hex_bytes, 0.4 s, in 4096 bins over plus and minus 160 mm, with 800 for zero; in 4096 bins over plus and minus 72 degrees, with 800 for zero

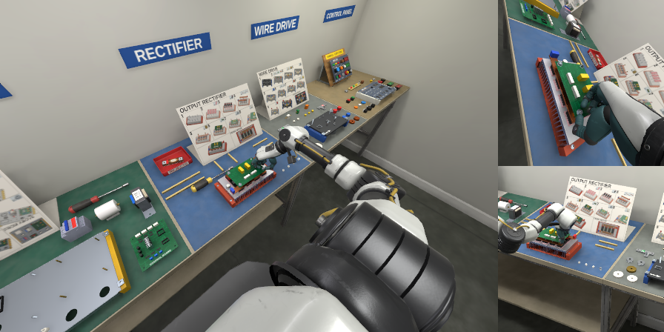R 60 617 536, -9 100 1, -99 -9 11, 7, tips 17 31 107, 18 63 108, 6 43 74, -10 40 66, -21 39 59. Base. Head -40 48. Camera 698, 0 74 67, 100 0 0

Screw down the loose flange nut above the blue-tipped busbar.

8037F8801800800800FAB7F68408038077BE800800800800800800800800800800800800800800800
